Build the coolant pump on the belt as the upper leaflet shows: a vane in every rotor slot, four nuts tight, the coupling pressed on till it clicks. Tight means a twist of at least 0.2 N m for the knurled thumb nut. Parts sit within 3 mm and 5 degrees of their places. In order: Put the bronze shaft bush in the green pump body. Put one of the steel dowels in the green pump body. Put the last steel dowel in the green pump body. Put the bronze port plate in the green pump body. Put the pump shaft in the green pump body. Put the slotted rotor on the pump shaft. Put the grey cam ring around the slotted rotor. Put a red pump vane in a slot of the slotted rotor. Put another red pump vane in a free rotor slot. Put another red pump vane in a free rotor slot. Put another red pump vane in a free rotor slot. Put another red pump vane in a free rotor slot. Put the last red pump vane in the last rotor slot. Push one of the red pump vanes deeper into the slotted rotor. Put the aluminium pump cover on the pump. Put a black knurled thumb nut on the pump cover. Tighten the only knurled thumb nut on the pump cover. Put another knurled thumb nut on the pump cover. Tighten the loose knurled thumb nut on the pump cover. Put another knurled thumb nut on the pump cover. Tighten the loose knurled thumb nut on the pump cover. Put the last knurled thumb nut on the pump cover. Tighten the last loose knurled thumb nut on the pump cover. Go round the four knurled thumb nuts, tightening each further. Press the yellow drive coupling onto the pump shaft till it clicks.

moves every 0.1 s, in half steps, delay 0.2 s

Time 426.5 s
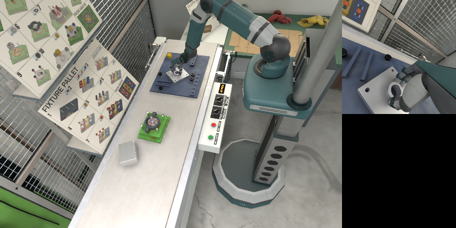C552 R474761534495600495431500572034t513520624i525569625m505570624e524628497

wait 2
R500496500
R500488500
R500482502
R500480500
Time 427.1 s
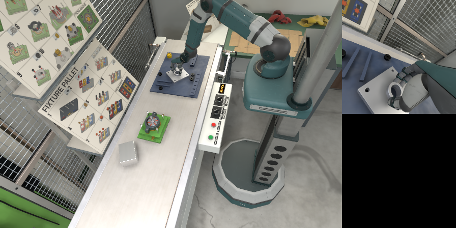C552 R474761534495600495431500573034t514520624i525569625m505570624e524627497

R500486500
R500490500
hold
hold
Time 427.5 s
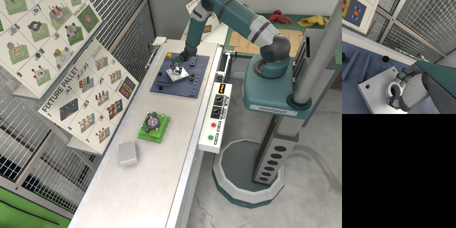C552 R474758535495600495432500573034t516520624i525569625m505570624e525625496

R499480496
R496460489500498500500
R487442466500492500500
R481432440500488500500
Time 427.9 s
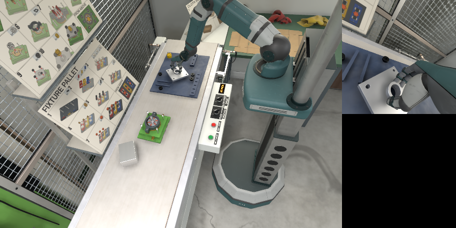C552 R473756534494600494432500573034t516520624i525569625m505570624e526622495

R476424425500484500500
R473422420500482500500
R471426413500480500500t503535488m501486495
R468434406500480500500
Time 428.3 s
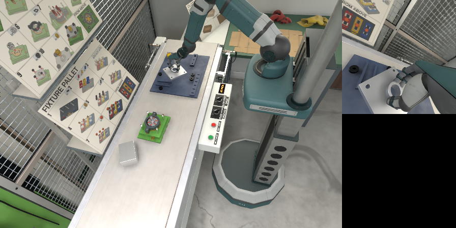C552 R470742522495600495425500566034t516520624i525569625m505570624e528609485

R466450400500478500500
R463466393500476498500
R462482389499474498500
R461490386500474500500
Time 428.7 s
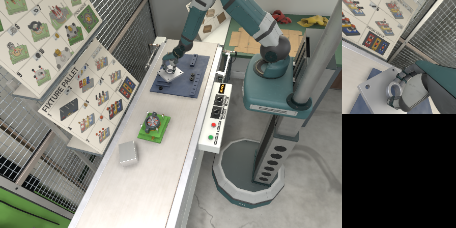C552 R464731506496600495417499556035t516520624i525569625m506570625e529601475

R461496384500474500500
R464498383500474500500
R463498385500474500500
R463498385500474500500
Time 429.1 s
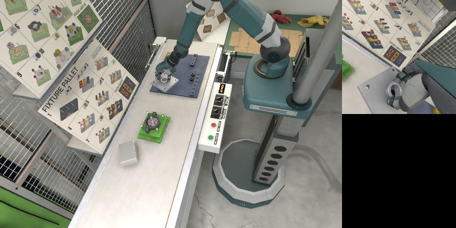C552 R456729481498600495407500538035t516520624i525569625m506570625e525599462

R463498387500476500500
R463498385500476500500
R463498385500476500500
R463500385500476500500
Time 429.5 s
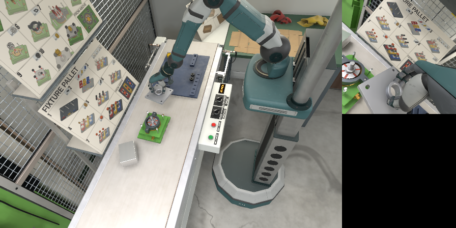C552 R449729458499600495402500520035t516520624i525569625m506570625e522601451

R464512389500478500500
R469528402500480500500
R482544436500488502500
R494550472
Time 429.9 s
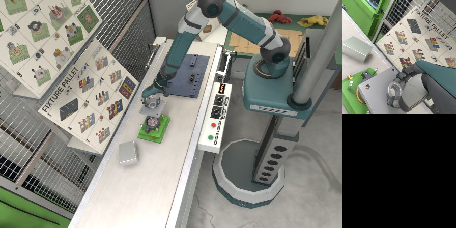C552 R441731436500600495400501504035t516520624i525569625m506570625e517605441

R499534494
R500510500500500500500
hold
hold
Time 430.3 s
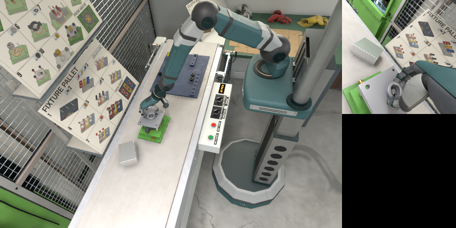C552 R439739430500600495400500500035t516520624i525569625m506570625e513611440

hold
hold
R500506502498504501500
R497512503496506501500
R497514503
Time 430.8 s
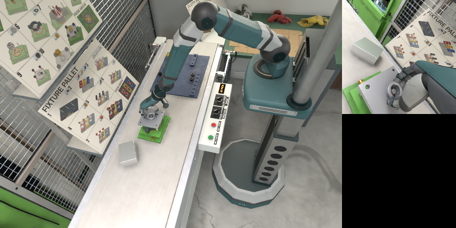C552 R440739430500600495400500500035t516520624i525569625m506570625e513611440

R500510502
R500506500
R500504500t503535488i496480493m500486495
hold
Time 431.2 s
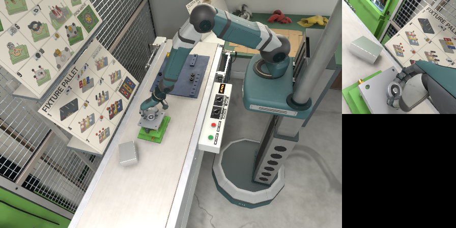C552 R439743431500600494400500502035t516520624i525569625m506570625e512614440

hold
hold
R502504500
R502512500
